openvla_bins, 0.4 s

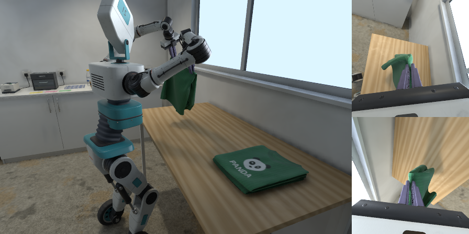R 103 -299 1295, 17 56 81, -78 58 -24, 8. L -11 -410 1394, 17 56 81, 78 -58 24, 7. Base. Camera 1338, 0 -94 -34

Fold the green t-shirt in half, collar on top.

128 128 128 128 128 128 16 128 128 128 128 128 128 9 128 128 128
